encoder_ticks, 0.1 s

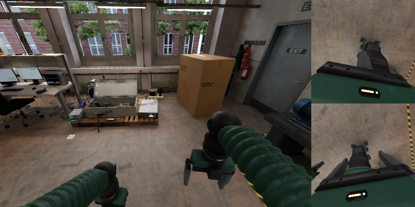R joints 7 -7 16 101 2 86 9, 364 -135 1368, 0 0 -100, 0 -100 0, 110. L joints -2 -8 -2 137 0 50 1, 316 196 1182, 0 0 -100, 0 -100 0, 0. Torso joints 802. Base. Head 6 29. Camera 123 11 1816, 87 9 -49, 10 -99 0
2126,1965,2232,3193,2072,3031,2152,110,2024,1958,2030,3612,2044,2620,2055,0,802,0,0,2048,2116,2378

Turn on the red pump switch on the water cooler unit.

2126,1962,2232,3195,2072,3032,2151,110,2024,1955,2031,3614,2044,2620,2056,0,802,64,-4,2038,2115,2379
